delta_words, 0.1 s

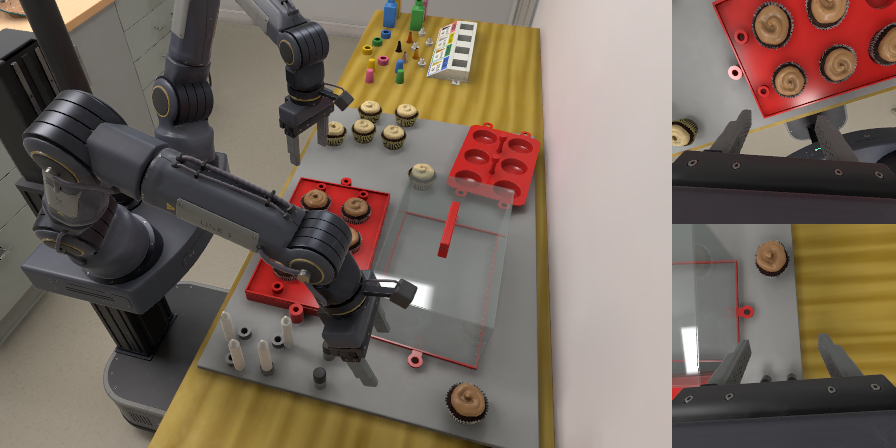R 60 643 358, 36 93 -9, -27 1 -96, 79. L -54 623 811, 0 100 -1, -63 -1 -77, 75. Base. Camera 800, 0 72 69, 100 0 0

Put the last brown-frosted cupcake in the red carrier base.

R right 53 down 21 near 10 tipnear 1 tipright 5 L right 9 up 18 away 51 tipaway 1 ccw 6 B500500500
